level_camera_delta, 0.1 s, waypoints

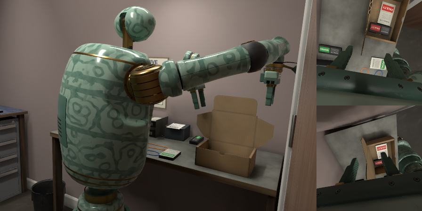R 451 124 982, -1 100 1, -51 0 -86, 54. L 201 173 1127, 25 96 -13, -49 1 -87, 76. Base. Camera 410, 1 16 99, 100 -5 0

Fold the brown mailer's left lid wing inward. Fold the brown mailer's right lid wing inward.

R500500499500500500500 L500501499500499501500 B512516496
